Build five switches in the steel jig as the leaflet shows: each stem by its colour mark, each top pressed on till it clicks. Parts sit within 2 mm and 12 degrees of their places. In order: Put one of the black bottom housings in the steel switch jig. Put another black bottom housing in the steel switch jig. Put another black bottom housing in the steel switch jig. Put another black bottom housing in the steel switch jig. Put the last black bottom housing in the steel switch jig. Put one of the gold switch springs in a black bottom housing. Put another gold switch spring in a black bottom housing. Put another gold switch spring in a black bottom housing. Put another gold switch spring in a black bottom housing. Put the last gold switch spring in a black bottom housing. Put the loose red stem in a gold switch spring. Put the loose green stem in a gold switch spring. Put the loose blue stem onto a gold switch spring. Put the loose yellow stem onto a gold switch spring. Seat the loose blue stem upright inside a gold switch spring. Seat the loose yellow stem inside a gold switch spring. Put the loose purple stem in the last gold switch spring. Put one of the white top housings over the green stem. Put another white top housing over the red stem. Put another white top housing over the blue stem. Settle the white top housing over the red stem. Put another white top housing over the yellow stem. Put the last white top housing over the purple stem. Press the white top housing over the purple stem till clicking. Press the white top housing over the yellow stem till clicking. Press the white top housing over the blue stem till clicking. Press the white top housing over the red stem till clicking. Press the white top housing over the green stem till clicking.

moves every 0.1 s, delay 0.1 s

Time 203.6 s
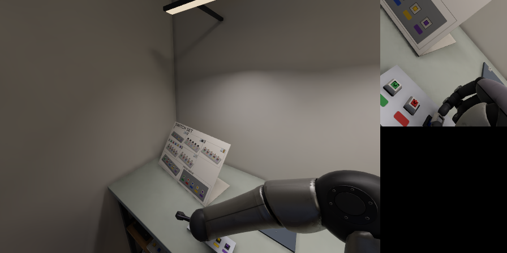C522 R523632329495600504563500578005t515525591i516548592m506537556r492535549e557537278

R499504499
R499505499
R499504500
R499503500
hold
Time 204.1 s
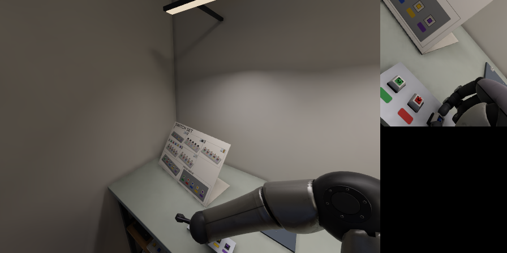C522 R523634328495600504562500578005t515525591i516548592m506537556r492535549e557538279

hold
hold
R500500499
Rt500502499i500497498
Rt500501500i500499500
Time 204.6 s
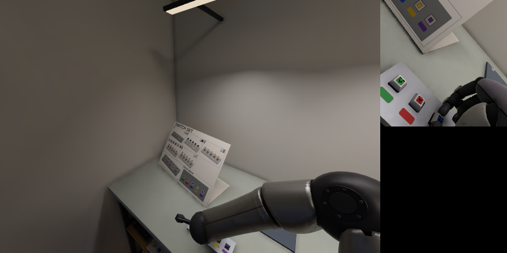C522 R523634328495600504562500578005t515525591i516548592m506537556r492535549e557538279

R499497500t500499500i500501500
R499493500t500497500i500503500
R496489502t500495500i500505500
R488488508500499500500t499495500i499509500m500500502r500499502
R482491513t499499500i499507499m500500504r500499504
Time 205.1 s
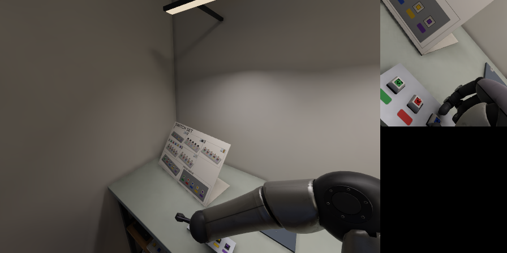C522 R523633329495600504562500578009t515523591i516551592m506537556r492535549e557538278

R481497514500499500500i499504499m500500505r500499505
R486502511500499500500m499500504
Rr500500502
R496501502m500500502r500500501
hold
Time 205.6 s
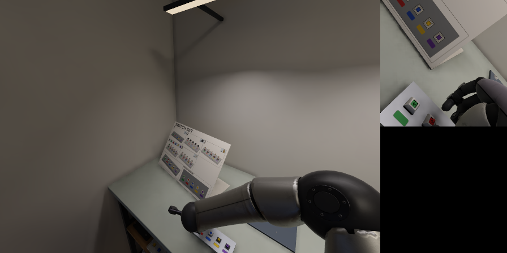C522 R517631333495600503561500579013t514522591i514557592m505537561r492534555e553539280

hold
hold
R500502499500499500500
R500504499500498500500
R500506499
R500507500
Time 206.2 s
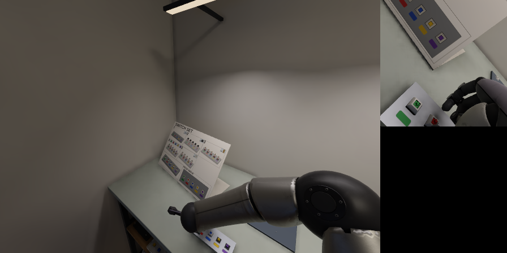C522 R516632333495600503560500580013t514522591i514557592m506537562r492534555e552540281

R499506500
R499505500
hold
R500501499
R500500499
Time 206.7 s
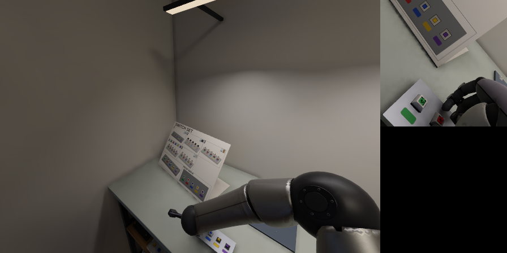C522 R516635334495600503560500580013t514522591i514557592m506537562r492534555e551541282

hold
hold
Rt500505500i500495500
hold
Ri500495500
Ri500495500
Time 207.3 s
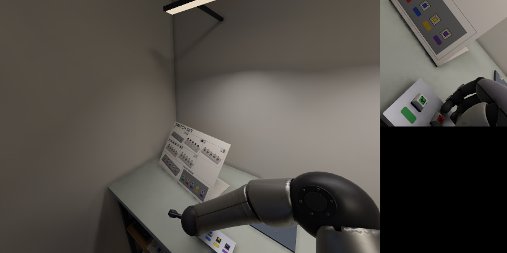C522 R516635333495600503560500580007t514525591i515553592m506537562r492534555e551541282

Rt500501500i500495500
Rt500501500i500495500
Rt500499500i500499500
Rt501501498i501498498m500500499r500500499
Rm500500497r500500498
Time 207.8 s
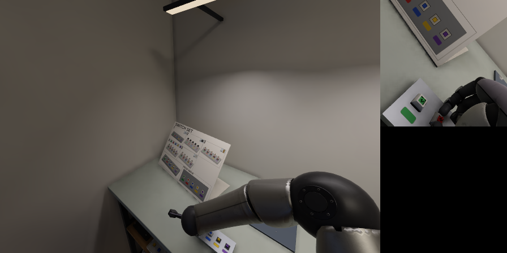C522 R516635333495600503560500580005t514526591i515549592m506537562r492534555e552541282

Rt500503499i500496499
Ri500497500m500500497r500500498
Rm500500498r500501498
Rm500500498
hold
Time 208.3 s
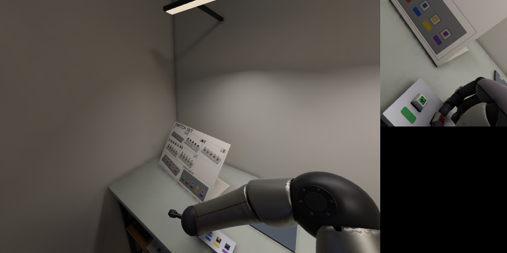C522 R516635333495600503560500580004t514526590i515548592m506537558r492534552e551541282

hold
hold
hold
hold
hold
